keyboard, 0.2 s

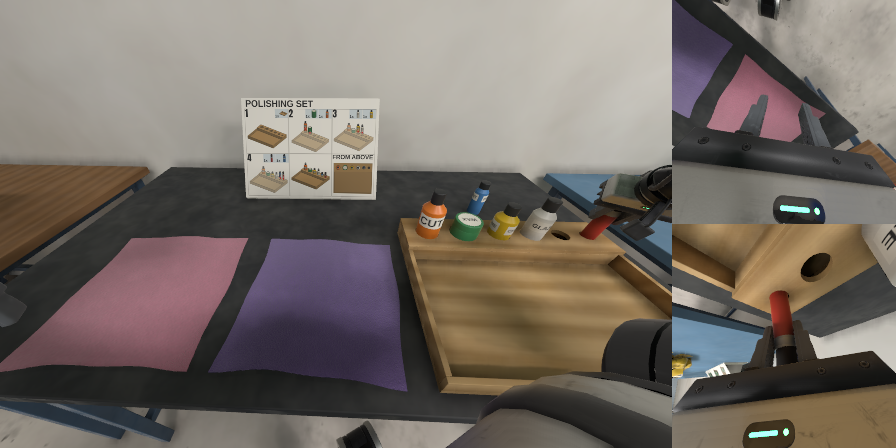R 580 289 383, 34 79 51, -83 0 56, 26. L -337 196 102, 0 100 0, -91 0 -41, 44. Base. Head -24 39. Camera 397, 0 63 78, 100 0 0

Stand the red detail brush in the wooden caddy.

R> f10 x26
